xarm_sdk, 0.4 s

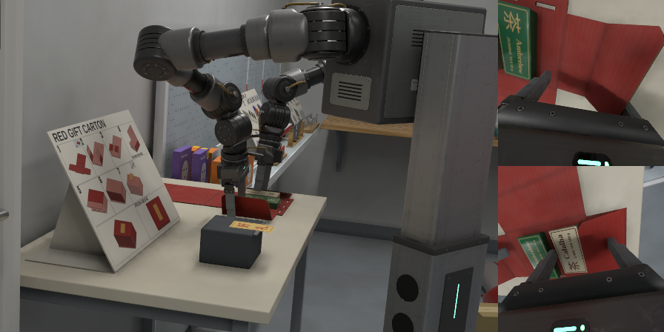R 504 10 32, -5 19 -98, 61 -77 -18, 95. L 377 202 27, 6 -19 -98, -61 77 -18, 106. Base. Camera -1064 1398 506, 75 -64 -20, -64 -77 7
right.set_servo_cartesian([503.5, 10.5, 31.8, -169.6, -4.4, 37.5])
right.set_gripper_position(736)
left.set_servo_cartesian([376.6, 202.4, 26.8, -169.4, -3.8, -142.7])
left.set_gripper_position(819)
base.move(0.0, 0.0, 0.0)

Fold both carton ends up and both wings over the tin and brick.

right.set_servo_cartesian([505.0, 7.8, 39.3, -168.1, -4.4, 37.4])
right.set_gripper_position(732)
left.set_servo_cartesian([374.5, 206.6, 30.7, -169.4, -3.9, -142.7])
left.set_gripper_position(742)
base.move(0.1, 0.0, 0.0)
